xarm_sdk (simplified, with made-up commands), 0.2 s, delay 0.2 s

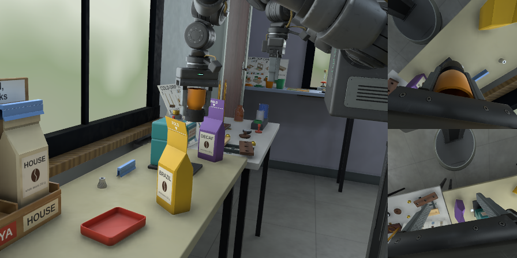R 299 -104 306, 0 0 -100, 0 100 0, 110. L 484 127 202, 0 0 -100, 81 59 0, 54. Base. Camera 190 1073 364, 29 -93 -21, -95 -31 7
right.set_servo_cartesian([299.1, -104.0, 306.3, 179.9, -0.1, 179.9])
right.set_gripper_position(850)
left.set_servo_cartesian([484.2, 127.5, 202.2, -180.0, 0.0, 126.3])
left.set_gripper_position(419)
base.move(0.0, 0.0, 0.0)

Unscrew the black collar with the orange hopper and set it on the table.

right.set_servo_cartesian([299.4, -104.1, 306.1, 179.9, 0.0, 179.9])
left.set_servo_cartesian([445.2, 161.6, 116.2, -179.8, 0.0, 95.7])
left.set_gripper_position(344)
